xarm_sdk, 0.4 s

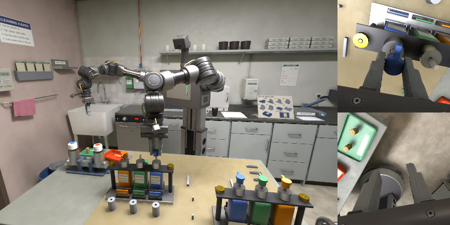R 579 -470 252, 0 1 -100, -25 -97 -1, 38. L 656 263 218, 0 1 -100, 56 -83 -1, 26. Base. Camera 1114 702 553, -75 -61 -25, -63 78 0
right.set_servo_cartesian([579.0, -470.1, 252.1, -179.6, 0.2, -14.6])
right.set_gripper_position(291)
left.set_servo_cartesian([655.7, 262.6, 218.4, -179.6, 0.0, 33.8])
left.set_gripper_position(199)
base.move(0.0, 0.0, 0.0)

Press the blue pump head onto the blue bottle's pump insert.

right.set_servo_cartesian([578.1, -469.0, 253.0, -179.7, 0.1, -14.7])
left.set_servo_cartesian([655.2, 263.4, 214.2, -179.7, -0.1, 33.9])
left.set_gripper_position(0)
